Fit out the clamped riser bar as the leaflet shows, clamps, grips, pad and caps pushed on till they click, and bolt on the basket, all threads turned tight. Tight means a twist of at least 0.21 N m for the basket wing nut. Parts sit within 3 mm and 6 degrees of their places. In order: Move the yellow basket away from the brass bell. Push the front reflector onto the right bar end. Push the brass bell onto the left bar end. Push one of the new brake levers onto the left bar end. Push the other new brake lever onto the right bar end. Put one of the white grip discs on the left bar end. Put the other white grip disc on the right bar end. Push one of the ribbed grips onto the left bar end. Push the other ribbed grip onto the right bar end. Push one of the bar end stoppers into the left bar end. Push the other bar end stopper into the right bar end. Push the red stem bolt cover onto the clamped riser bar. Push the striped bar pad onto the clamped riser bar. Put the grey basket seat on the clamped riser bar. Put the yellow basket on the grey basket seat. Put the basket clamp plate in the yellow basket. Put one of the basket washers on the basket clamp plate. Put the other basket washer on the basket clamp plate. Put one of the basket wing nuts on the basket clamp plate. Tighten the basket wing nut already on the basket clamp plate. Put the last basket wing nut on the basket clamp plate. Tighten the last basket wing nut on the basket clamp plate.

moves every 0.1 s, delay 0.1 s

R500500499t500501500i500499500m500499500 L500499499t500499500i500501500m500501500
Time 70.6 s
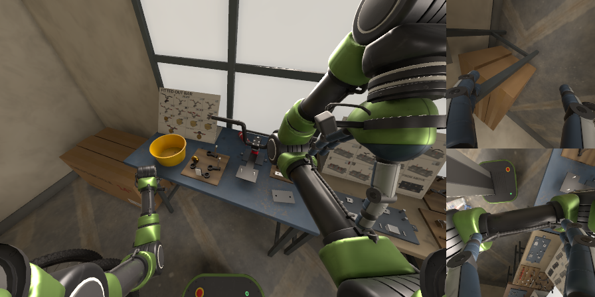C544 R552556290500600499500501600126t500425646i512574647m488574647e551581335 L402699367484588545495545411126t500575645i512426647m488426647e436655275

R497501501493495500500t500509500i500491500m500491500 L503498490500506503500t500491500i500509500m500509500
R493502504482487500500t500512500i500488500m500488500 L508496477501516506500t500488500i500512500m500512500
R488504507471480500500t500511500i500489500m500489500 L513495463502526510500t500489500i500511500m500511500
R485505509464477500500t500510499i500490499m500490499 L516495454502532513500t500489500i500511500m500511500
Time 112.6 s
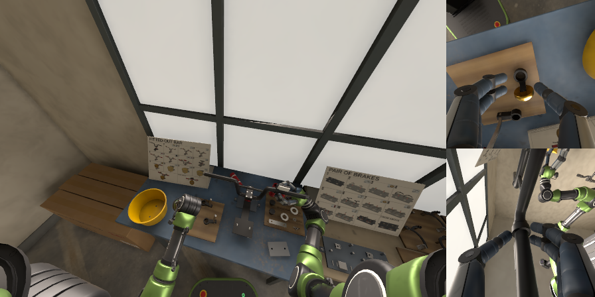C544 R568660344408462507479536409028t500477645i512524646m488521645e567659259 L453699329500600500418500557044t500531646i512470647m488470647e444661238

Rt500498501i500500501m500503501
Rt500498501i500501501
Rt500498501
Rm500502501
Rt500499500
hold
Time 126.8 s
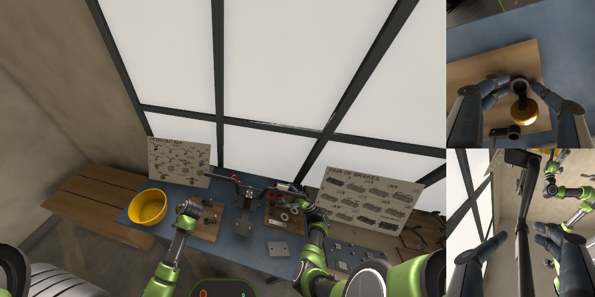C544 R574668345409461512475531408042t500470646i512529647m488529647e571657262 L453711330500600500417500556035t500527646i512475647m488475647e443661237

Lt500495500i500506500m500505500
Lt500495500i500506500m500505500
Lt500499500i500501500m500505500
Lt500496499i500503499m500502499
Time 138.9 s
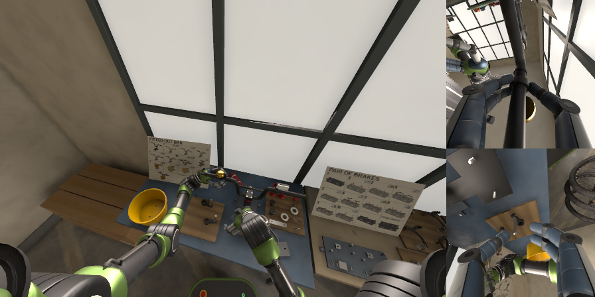C544 R509677314455588515451490413032t500475645i512524646m488524647e569658222 L503660363585463462528469591021t500519644i512481646m488481646e447649290

hold
hold
hold
L507499497499500500500
L513499495
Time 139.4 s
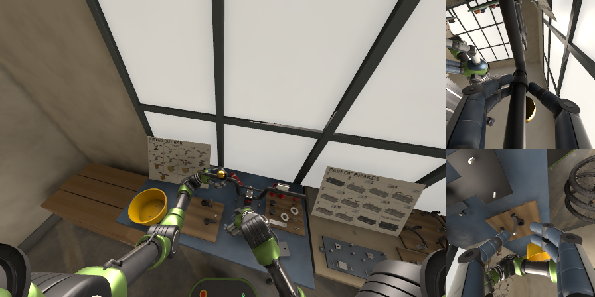C544 R509677314455588515451490413032t500475645i512524646m488524647e569658222 L503660363585464462528470591021t500519644i512481646m488481646e447649289

L517499494
L516499494
L515499495
L514499495
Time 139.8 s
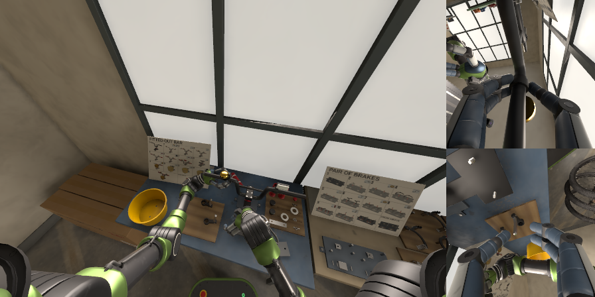C544 R509677314455588515451490413032t500475645i512524646m488524647e569658222 L507660361585464462528470591021t500519644i512481646m488481646e449650288

hold
hold
Lt500468482i500528488m500527488
hold
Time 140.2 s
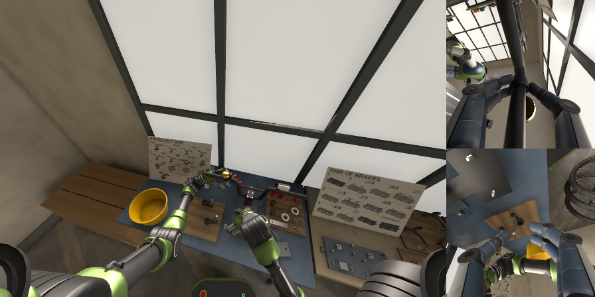C544 R510677314455588515451490413032t500475645i512524646m488524647e570658222 L509660361585463462528470591021t500519644i512481646m488481646e451650287

L511499496
hold
L510499496
L507499496
L503499497
L500499499
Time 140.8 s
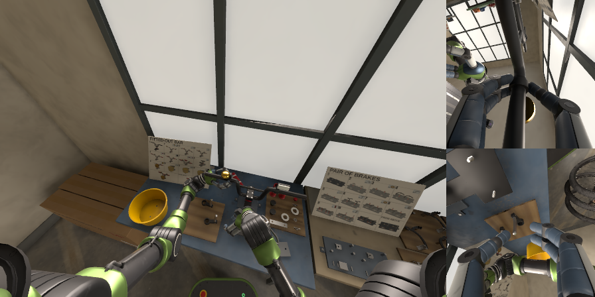C544 R510677314455588515451490413032t500475645i512524646m488524647e570658222 L509659361585464462528470591021t500518643i512480646m488480646e451650287

L497499500
L496499500
hold
L498499499
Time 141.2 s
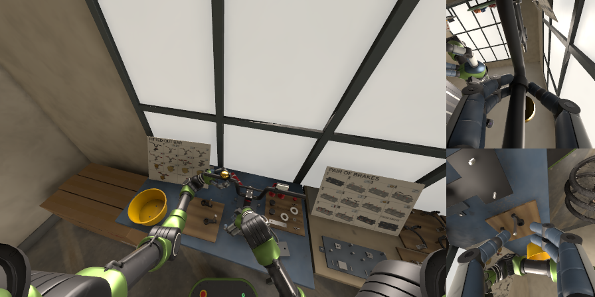C544 R509677314455588515451490413032t500475645i512524646m488524647e568658222 L507660362585464462528470591021t500518643i512480646m488480646e449650288

hold
hold
Lt500476488i500522491m500521491
Lt500491497i500508498m500508498
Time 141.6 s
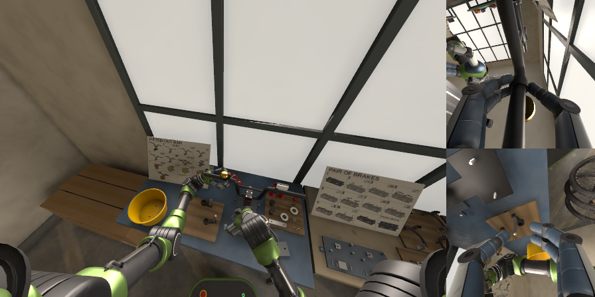C544 R509677314455588515451490413032t500475645i512524646m488524647e568658222 L507660362585464462528470591021t500518643i512480646m488480646e448650288

Lt500501500i500499500m500499500
Lt500502500i500498500m500498500
Lt500502500i500497500m500497500
Lt500503500i500496500m500496500
Lt500508501i500493500m500493500
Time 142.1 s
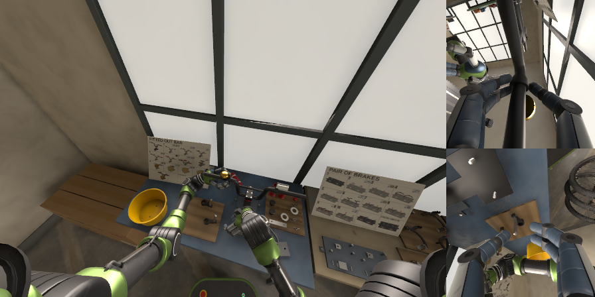C544 R509677314455588515451490413032t500475645i512524646m488524647e568658222 L506659362585464462528470591027t500521644i512477646m488477647e448650288

Lt500508501
Li500496500m500496500
Li500499500
hold
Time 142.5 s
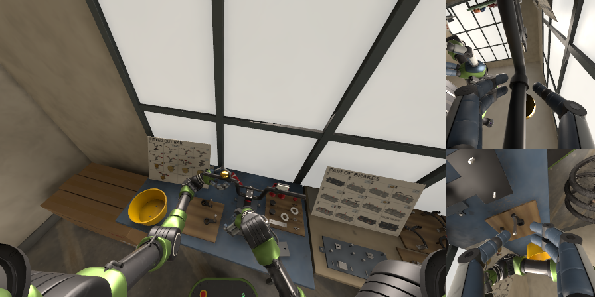C544 R509677314455588515451490413032t500475645i512524646m488524647e568658222 L506659362585464462528470591041t500529645i512471646m488471647e448650288

hold
L485499503
L469499508
L454499512
L447496512501501500500
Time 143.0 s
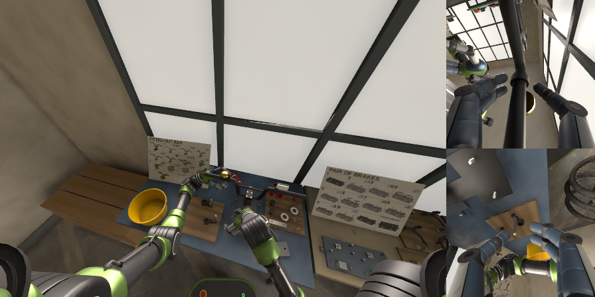C544 R509677314455588515451490413032t500475645i512524646m488524647e568658223 L503659363585464462528471591042t500530645i512471646m488471647e447649289

L448486503504503497500
L453474494509506494500
L458467486513504494500
L462465484516501496500
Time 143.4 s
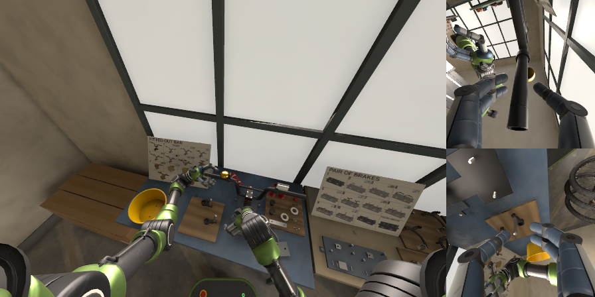C544 R509677314455588515451490413032t500475645i512524646m488524647e569658222 L488657365584463460529467590042t500530645i512471646m488471647e442647293

L464472487517494500500
L465479491516488504500
L467486495514484507500
L470490497512482508500
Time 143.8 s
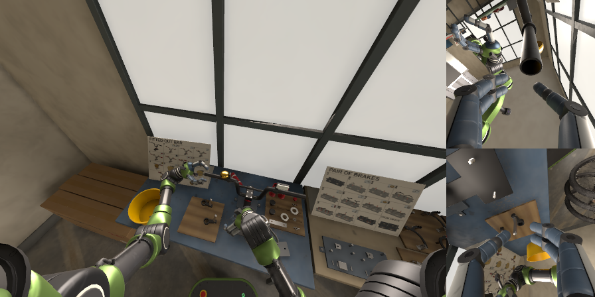C544 R509677314455588515451490413032t500475645i512524646m488524647e568658222 L476648361585469456526452584042t500530645i512471646m488471647e438649289

L478493498508486506500
hold
hold
L499499499501499500500
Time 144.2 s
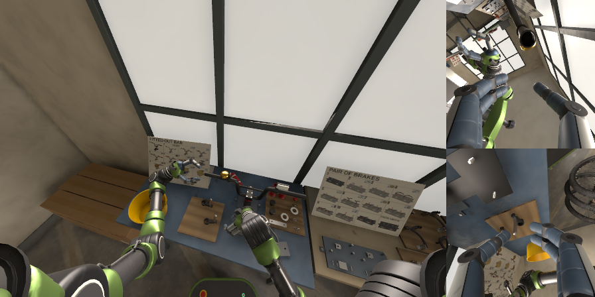C544 R509677314455588515451490413032t500475645i512524646m488524647e569658223 L469646361592479468516445582042t500530645i512471646m488471647e436652282

hold
hold
hold
R500496499e500497500 L501496499e500496501
R500491499e500491500 L501490499e500491501
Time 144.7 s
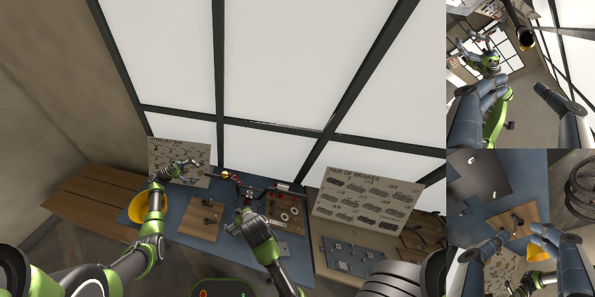C544 R509677314455588515451490413032t500475645i512524646m488524647e568658222 L469646361593480469516444582042t500530645i512471646m488471647e436652281

R500483499e500483500 L501483499e500483501
R500475499e500477500 L500475499e500476501
R500468499e499473501 L500468499e500472501
R500465499e498471502 L500464499e500470500
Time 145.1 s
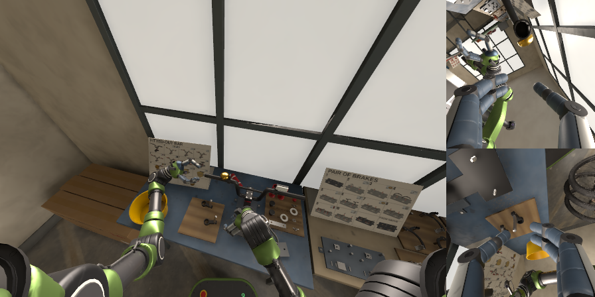C544 R509677314455588515451490413032t500475645i512524646m488524647e568658222 L469645361593480468516444582042t500530645i512471646m488471647e436652281

R500464499e498470502 L500464499e500470500
R500466499e499470501 L501466499e500469500
R501468499e499470500 L501468499e500469501
R501469499e500470500 L501469499e500469501
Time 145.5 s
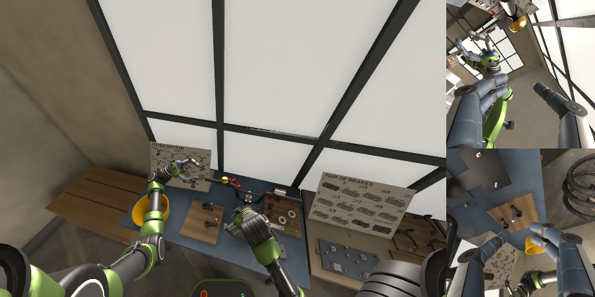C544 R509675314455588515451490413032t500475645i512524646m488524647e568658223 L469644361593480468516444582042t500530645i512471646m488471647e436652281

R501470499e500470500 L500469499e500469501
R500470499e500470500 L500469498e500469501
R500469499e500470500 L500468498e500469501
R500470499e500469500 L500469498e500469501
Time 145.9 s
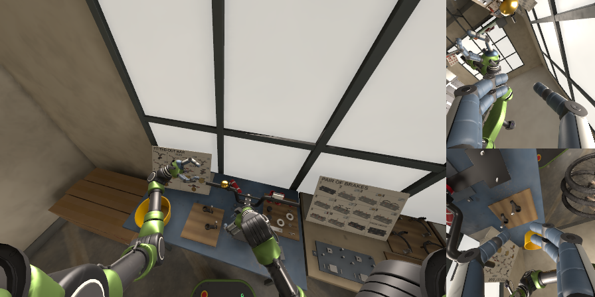C544 R509675314455588515451490413032t500475645i512524646m488524647e568658223 L469644361593480468516444582042t500530645i512471646m488471647e436652281

R500468499e500469500 L501468499e500469501
R500469499e500469500 L501468499e500469501
R500469499e500469500 L501469499e500469501
R500471499e500469499 L500471499e500469502
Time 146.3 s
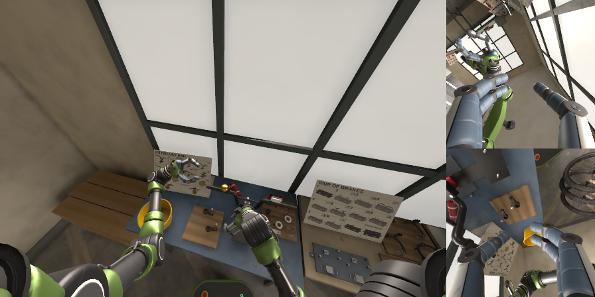C544 R509675314455588515451490413032t500475645i512524646m488524647e568658223 L469644361593480468516444582042t500530645i512471646m488471647e436652281

R501476499e501469497 L500476499e499469502
R501483499e501476497 L500482499e499476502
hold
hold
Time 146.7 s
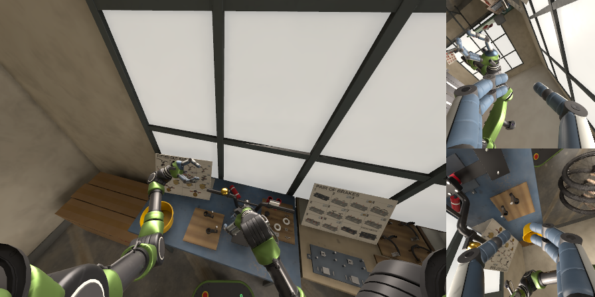C544 R509676314455588515451490413032t500475645i512524646m488524647e568658223 L469645361593480469516444582042t500530645i512471646m488471647e436652281

hold
R500498499
hold
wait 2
R496512502500496498500
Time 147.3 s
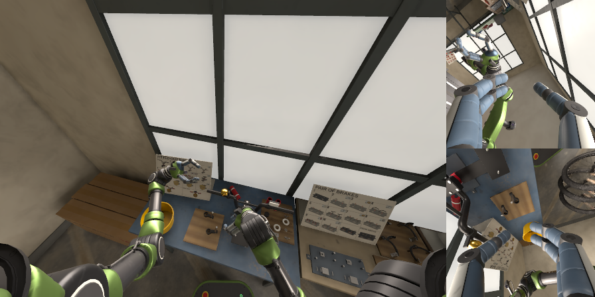C544 R509677314455588515451490413032t500475645i512524646m488524647e569658222 L469646361593480468516444582042t500530645i512471646m488471647e436652282

R492526507500493496500
R487542512500488493500
R484552515500486492500
R482558516501484491500
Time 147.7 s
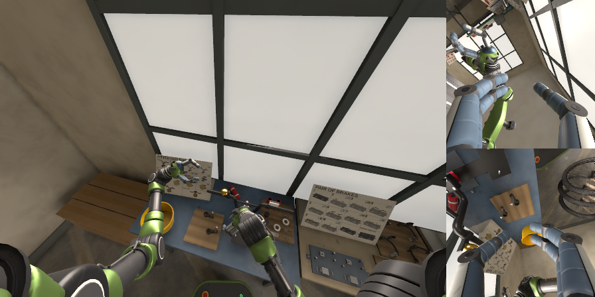C544 R507683316457590512456491411032t500475645i512524646m488524647e568658224 L469646361593480468516444582042t500530645i512471646m488471647e436652282

R482561517501483491500
R482562516502483491500
R482563516502483492500
R482563516502483492500
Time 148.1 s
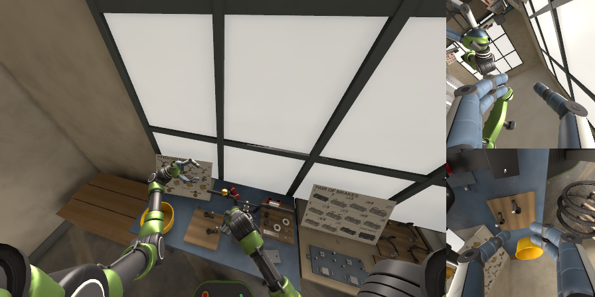C544 R502701321465593506471495404032t500475645i512524646m488524647e565660229 L469646361593480468516444582042t500530645i512471646m488471647e436652281

R482562516503483493500
R484557514503484494500
R486549512503487495500
R491533507502491497500
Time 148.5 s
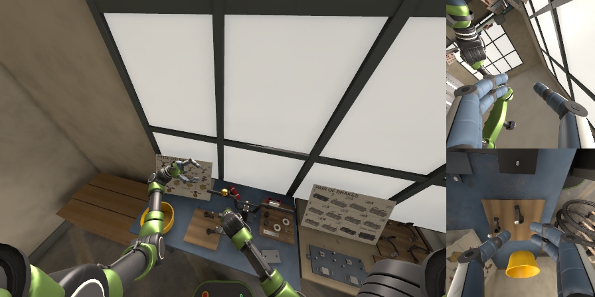C544 R497720326471596502488498401032t500475645i512524646m488524647e560661236 L469646361593480468516444582042t500530645i512471646m488471647e436652281

hold
L501499498
hold
hold
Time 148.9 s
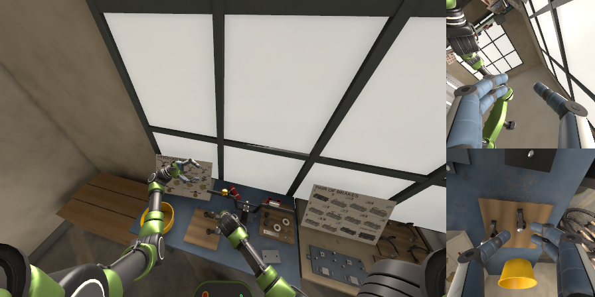C544 R494729328474597501496500400032t500475645i512524646m488524647e558661240 L469646361593480468516444582042t500530645i512471646m488471647e436652281

hold
R497513500
R494526500
R491539500
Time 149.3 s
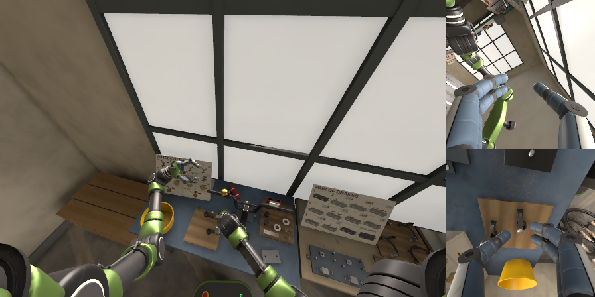C544 R494730328474597501496500400032t500475645i512524646m488524647e558661240 L469646361593480468516444582042t500530645i512471646m488471647e436652281

R490545500
R489546500
R490544499
R491537499500499500500
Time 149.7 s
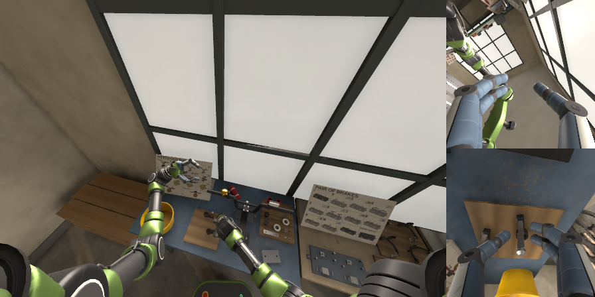C544 R491744328474597501496500400032t500475645i512524646m488524647e554661244 L469646361593480468516444582042t500530645i512471646m488471647e436652281

R493529499
R495518499
hold
hold
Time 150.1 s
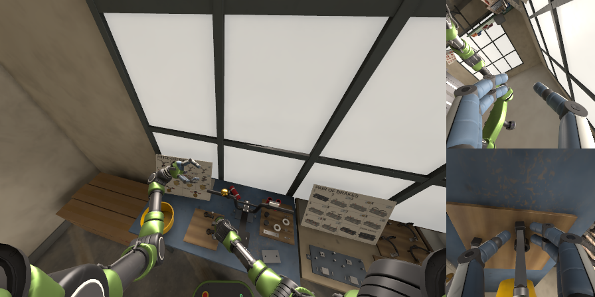C544 R489753328474597501497500400032t500475645i512524646m488524647e551660249 L469646361593480468516444582042t500530645i512471646m488471647e436652281

hold
hold
Rt500504500i500497501m500495500
Rt500505500i500496501
Rt500505500m500495500
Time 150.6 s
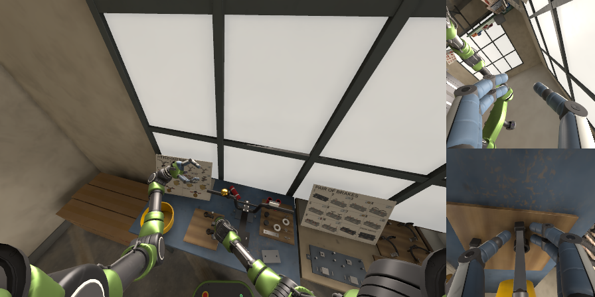C544 R488753328474597501497500400029t500476645i512523646m488522647e550660249 L469646361593480468516444582042t500530645i512471646m488471647e436652281

R501501499t500505500i500495500m500495500
Rt500505500i500494500m500495500
Rt500505500i500494500m500495500
Rt500505500i500494500m500494500
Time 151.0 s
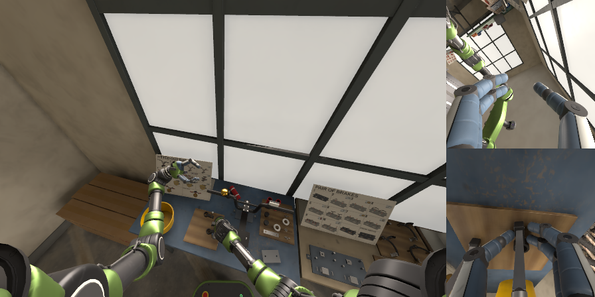C544 R488753328474597501497500400018t500482645i512519647m488516647e550660250 L469646361593480468516444582042t500530645i512471646m488471647e436652282

Rt500505500i500494500m500494500
Rt500499500i500494500m500499500
Rt500499500i500497500m500500499
Rt500514494i500489496m500488495
